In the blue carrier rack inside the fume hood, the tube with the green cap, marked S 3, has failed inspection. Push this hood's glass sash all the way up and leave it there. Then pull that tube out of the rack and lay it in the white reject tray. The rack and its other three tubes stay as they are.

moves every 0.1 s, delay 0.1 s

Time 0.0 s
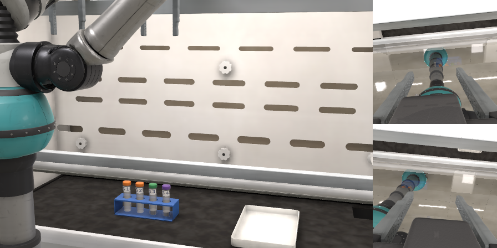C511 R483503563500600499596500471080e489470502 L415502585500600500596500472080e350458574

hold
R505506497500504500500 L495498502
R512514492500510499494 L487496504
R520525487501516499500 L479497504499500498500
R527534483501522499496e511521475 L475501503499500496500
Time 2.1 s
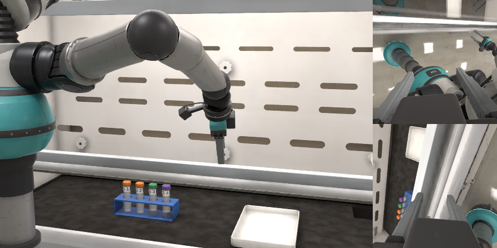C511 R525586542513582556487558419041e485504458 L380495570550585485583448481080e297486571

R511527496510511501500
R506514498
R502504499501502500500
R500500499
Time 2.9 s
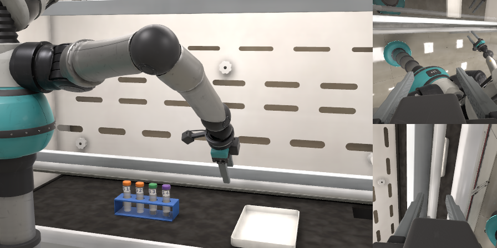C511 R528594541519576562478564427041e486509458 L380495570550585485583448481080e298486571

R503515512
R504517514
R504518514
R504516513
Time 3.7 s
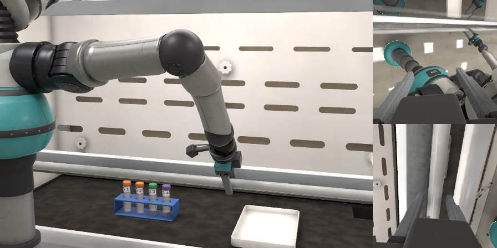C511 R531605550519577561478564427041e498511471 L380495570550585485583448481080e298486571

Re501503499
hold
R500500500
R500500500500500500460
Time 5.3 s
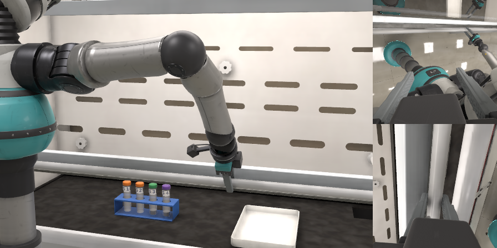C511 R531604551517578560478563425025e497510470 L381495570550585485583448481080e298486571

R500461500
R500457500
R500451498
R500449498
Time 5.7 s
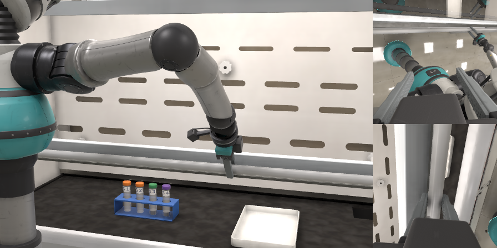C511 R531593551517578560478563425025e494507466 L381495570550585485583448481080e298486571

R500449498
R500449499e486496487
R500448499e488496490
R500445499
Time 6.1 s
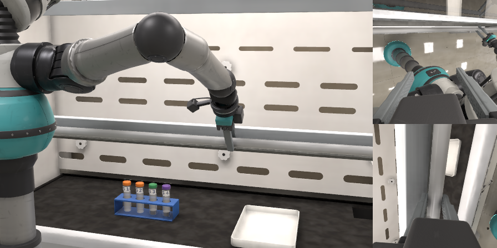C511 R531571551517578560478563425025e486503459 L381495570550585485583448481080e297485571

R499443499
R500444499
R499444499
R499444499
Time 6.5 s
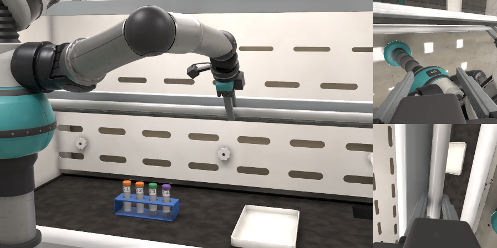C511 R531552551518578560478563426025e483500457 L381495570550585485583448481080e297486571

R499443499
R499442499
R499441499
R499443499
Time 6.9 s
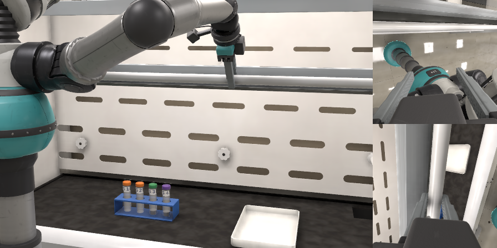C511 R531531551517578560477562425025e483496459 L381495570550585485583448481080e297486571

R499448499
R499455499
R499462499
R499469499502500499500 L499500499
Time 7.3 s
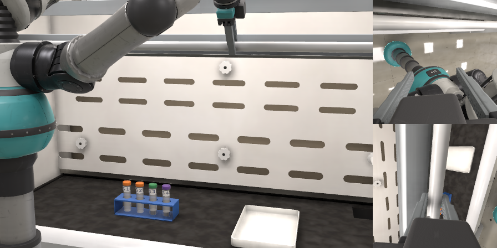C511 R531510551518578560478563426025e485491463 L380495570550585485583448481080e297486571

R499476500
R499480500
R499483500
R499485500
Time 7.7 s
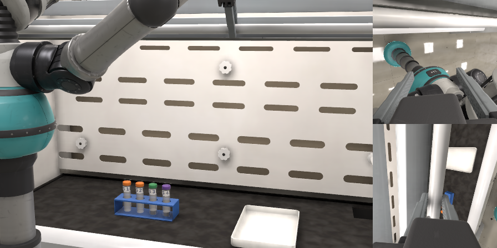C511 R531500551518577561478563426025e485486467 L380495570550585485583448481080e297486571

R499487500
R499489500
R499490500
hold
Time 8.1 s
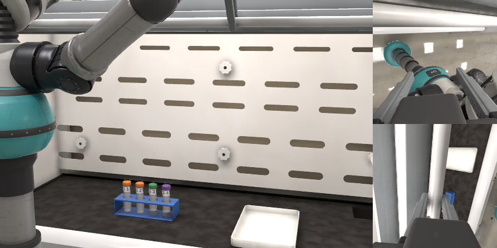C511 R531496551518577561478563426025e485485468 L380495570550585485583448481080e297486571

hold
hold
R499495500501500499516
hold
hold
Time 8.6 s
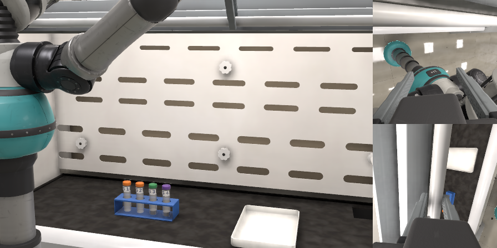C511 R531495551518577562478564427032e485485468 L380495570550585485583448481080e298486571

hold
hold
hold
hold
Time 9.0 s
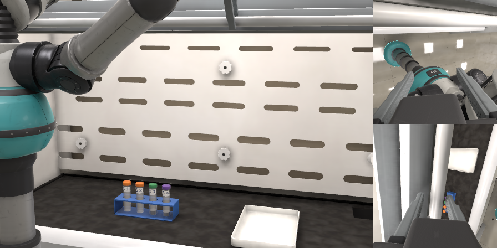C511 R531495551518577562478564427041e485485468 L380495570550585485583448481080e297486571

hold
R500500500
R500499499
R498493494
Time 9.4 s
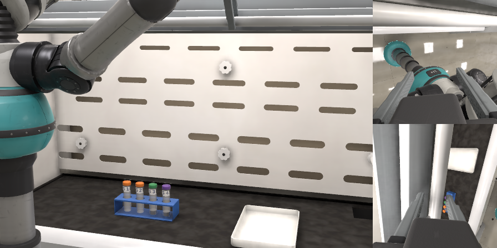C511 R531495551518577561478564426041e485485468 L380495570550585485583448481080e297486571

R495487488
R489485480501499500500
R484488474503498499500
R476499469504496499500
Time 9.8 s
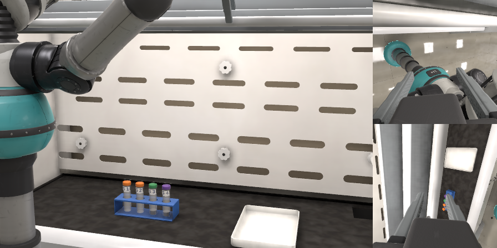C511 R528490544518576563479565427041e483484466 L380495570550585485583448481080e297486571

R470510469505494498500e491537470
R470520475505493497500
R473528485503492496500
R480534501500490494500
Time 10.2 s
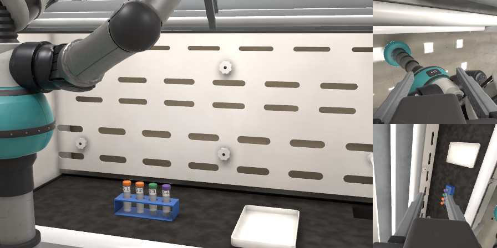C511 R516495533515570570488571431041e478498454 L380495570550585485583448481080e298486571

R486538515498489492500
R492541526496488491500
R495543532494488490500
R497544534494488489500
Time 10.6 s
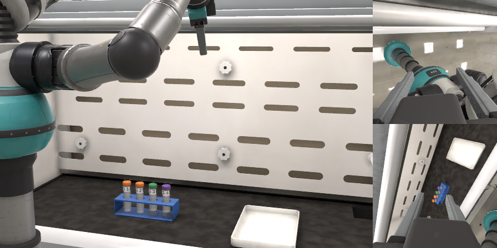C511 R510514542512571569511568428041e479511451 L380495570550585485583448481080e298486571

R497544535495488488500
R496544535495488488500
R496543534495489489500e513493512
R496543535495489489500e516490516
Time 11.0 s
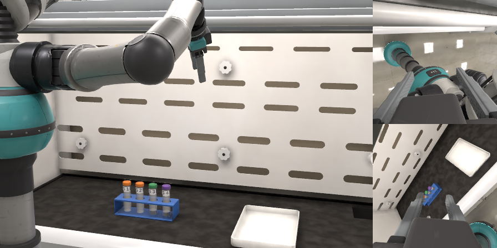C511 R509531555513574566533560427041e484513455 L380495570550585485583448481080e297486571

R494543536495488489500
R493541536496489489500
R491540536496489489500
R489537537496490489500
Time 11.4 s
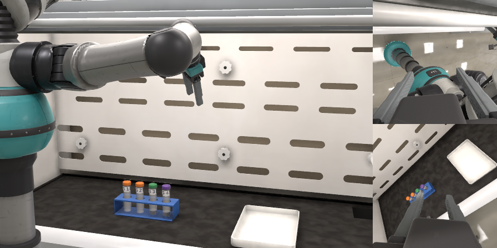C511 R505551572514576563556546432041e495510467 L380495570550585485583448481080e297486571

R488536537497490490500
R486536538498490490500
R484535538498490490500
R482532538498491490500
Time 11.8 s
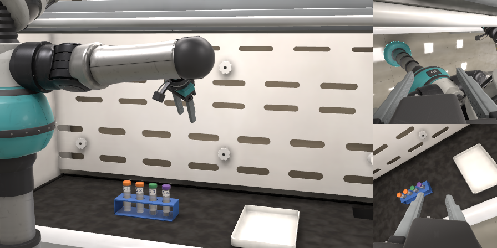C511 R500565586515577562571535439041e504513480 L380495570550585485583448481080e297486571

R480532539498491490500
R479530539499491490500
R477529539499492491500
R475527540500492491500
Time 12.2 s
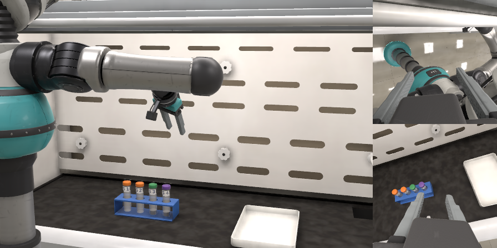C511 R491578603518576563583523449041e510525502 L380495570550585485583448481080e297486571

R473526540500492491500e493527551
R472525540500492491500e489524549
R471524541501491491500
R471525541500491492500
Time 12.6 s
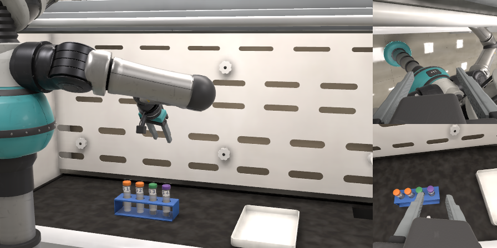C511 R478591623520573565592510461041e505539529 L380495570550585485583448481080e297485571

R471524540500492492500
R475520534501493493500
R482514524501495495500
R491507512
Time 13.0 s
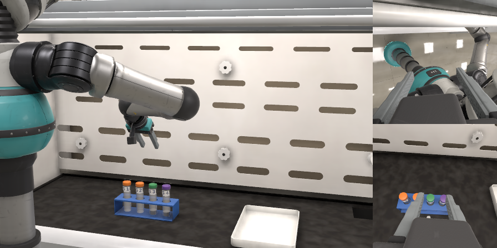C511 R468599637520571567595501470041e498546542 L380495570550585485583448481080e297485571

R498502504500499499500
hold
hold
hold
R500504499e501503500 L500504500e500504500
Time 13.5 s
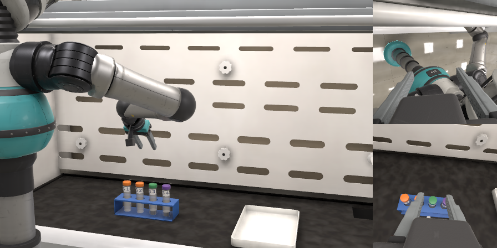C511 R467600639520571568596500472041e496547545 L380495570550585485583448481080e297486571

R500510499e501510500 L500511500e500511500
R500518500e500518500 L500518500e500518500
R500523500e499522500 L500523500e500522500
R500527500e499524500 L500526500e499524500
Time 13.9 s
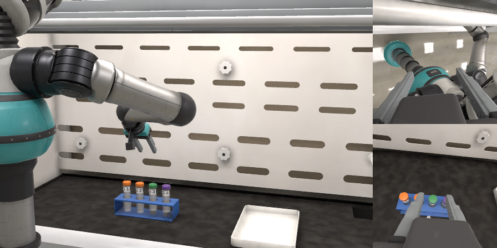C511 R467604638520571568596500471041e496551545 L380499570550585485583448481080e297490571

R500525500e499523500 L500525500e499523500
R500522500e500522500 L500522500e500522500
R500521501e500521500 L500521500e500521500
R500520500e500520500 L500520500e500520500
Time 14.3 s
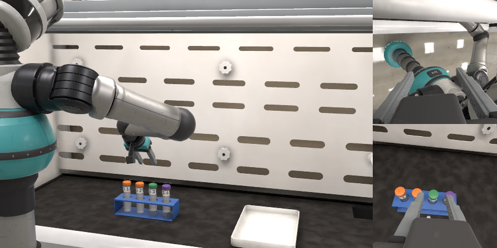C511 R467615638520571568596500472041e496561545 L380510570550585485583448481080e297500571

R500520500e500520500 L500520500e500520500
R500520500e500520500 L500520500e501520500
R500520500e500521500 L500520500e501520500
R500518500e501520500 L500519500e501520500
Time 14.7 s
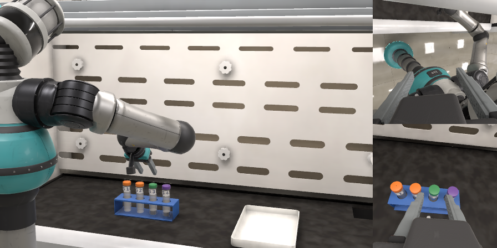C511 R467625638520571568596500472041e495572545 L380520570550585485583448481080e297511571

R500514500e501518500 L500514500e503517500
R500507500 L500507500
hold
hold
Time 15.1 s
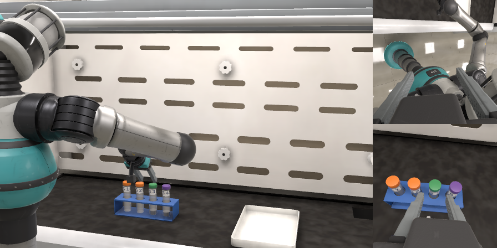C511 R467630639520571568596500472041e496577545 L380525570550585485583448481080e298515571

hold
hold
hold
hold
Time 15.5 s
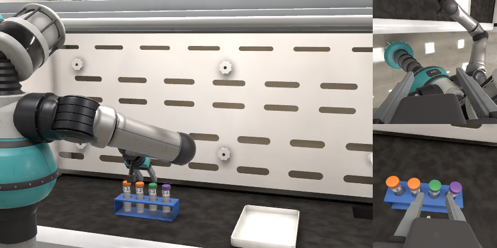C511 R467630638520571568596500471041e496577545 L380525570550585485583448481080e297516571

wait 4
R501504504
R503509509
R504514513
R505516515
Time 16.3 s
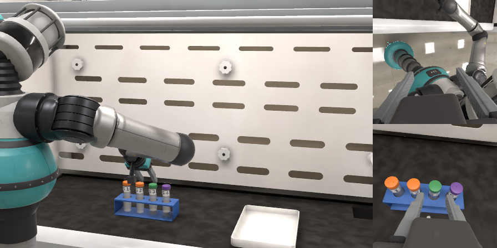C511 R467632640520571568596500472041e495578546 L380525570550585485583448481080e297516571

R504516516
R504515515
R504513512
R503510509
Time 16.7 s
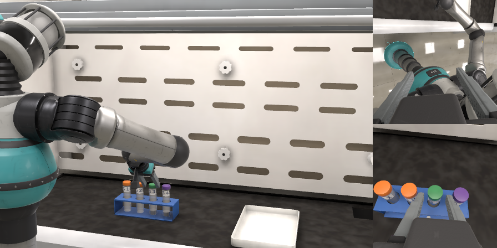C511 R469639648520571568596500472041e490581551 L380525570550585485583448481080e297516571

R502507506
R501504504
hold
hold
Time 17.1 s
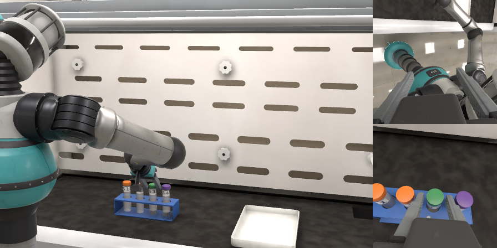C511 R470642650520571568596500472041e489581552 L380525570550585485583448481080e297516571

R500500500500500500460
hold
hold
hold
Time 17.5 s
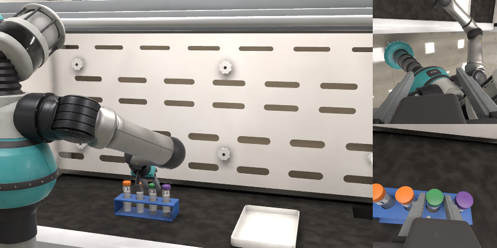C511 R470642650520571568596500472030e489581552 L380525570550585485583448481080e297516571

hold
hold
R500495500
R500488500
R500480500
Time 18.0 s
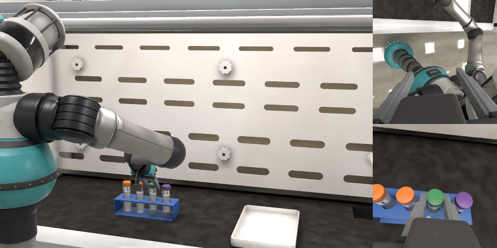C511 R470640650520571568596500472029e489580552 L380525570550585485583448481080e297516571

R500473500
R500466500
R500461501
R500456501
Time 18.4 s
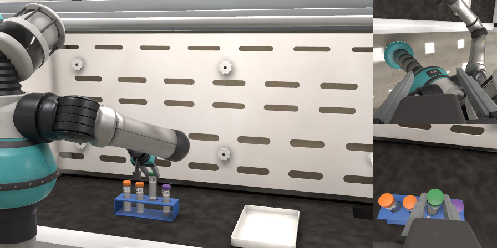C511 R470628650520571568596500472029e492576552 L380525570550585485583448481080e297516571

R499455500
R500458500
R500467500
R500481500
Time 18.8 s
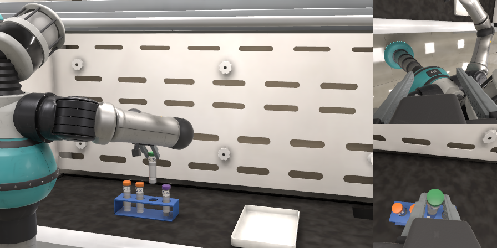C511 R470610650520571568596500472029e494568552 L380525570550585485583448481080e297516571

hold
hold
hold
hold
R507501496502506505500
